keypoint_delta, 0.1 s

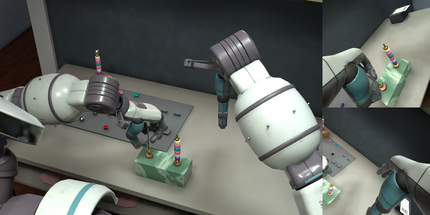R 151 765 992, 0 100 0, 26 0 96, 119, tips 21 -14 152, 30 130 154, 6 130 155. L -63 962 1068, 2 100 1, -82 2 -57, 0, tips 24 -43 133, 27 -72 135, 9 -55 81. Base. Camera 1071, -2 61 79, 100 3 0

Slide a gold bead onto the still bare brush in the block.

R500500500t500500500i500500500 L500500500496501498503501503t500504500i499495500m500501505
